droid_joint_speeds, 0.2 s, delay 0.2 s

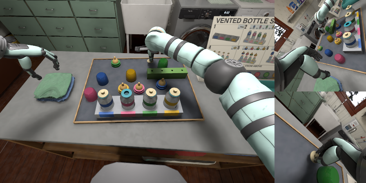R joints 90 18 -71 42 73 -71 75, 709 -34 51, 0 0 -100, 100 -7 0, 4, tips 12 30 104, 18 49 106, 4 43 104. L joints 52 115 -37 124 131 -54 8, 421 326 214, 0 0 -100, -82 58 0, 46, tips 12 -10 105, 18 -68 105, 3 -69 105. Torso joints 218. Base. Head 3 45. Camera 154 7 491, 59 4 -81, 6 -100 -1

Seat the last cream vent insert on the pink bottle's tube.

[0.02, 0.51, 0.09, 1.18, 0.23, -0.31, 0.06, 1.00, 0.000, 0.000, 0.000, 0.000, 0.000, 0.000, 0.000, 0.000, 0.000, -0.01, -0.01, 0.00, 0.00, -0.01, 0.00, 0.00, 0.42, 0.000, 0.000, 0.000, 0.000, 0.000, 0.000, 0.000, 0.000, 0.000, 0.003, 0.000, 0.000, 0.00, 0.00, 0.00]
